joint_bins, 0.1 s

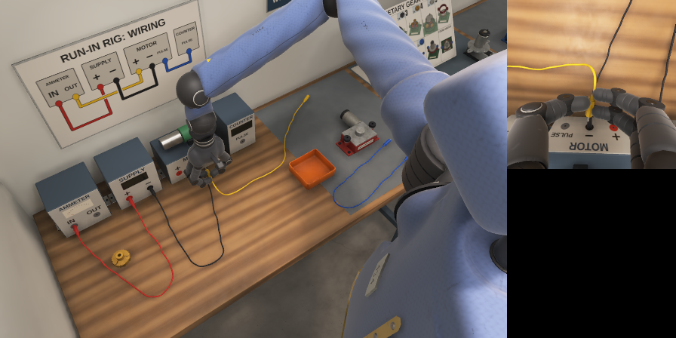R joints 93 64 -113 113 -71 -10 88, 637 -451 91, 3 -3 -100, 65 76 0, 2, tips 0 -13 158, 15 11 160, -15 11 160. Torso joints 855. Base. Camera 241 258 1142, 21 -58 -79, -95 -30 -3

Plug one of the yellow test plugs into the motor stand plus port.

124 122 129 123 131 127 122 0 128 128 128 128 128 128 128 128 128 128 128 128 128
